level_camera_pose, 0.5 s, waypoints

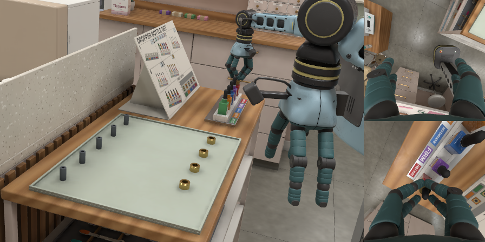R 272 487 1727, 0 100 0, -94 0 -35, 0, tips 19 -6 130, 19 7 129, -19 16 131, -19 -16 131. L 192 297 583, 0 100 0, -6 0 100, 112, tips 19 66 131, 19 -66 131, -19 -66 131, -19 66 131. Base. Camera 1459, 4 38 93, 99 -10 0
R568622682500600500406500465000t500500500i500500500m500500500r500500500 L548574396500600500494500600112t500500500i500500500m500500500r500500500 B500500500

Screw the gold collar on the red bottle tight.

R572622683500600500501500400000t500502499i500496498m500499500
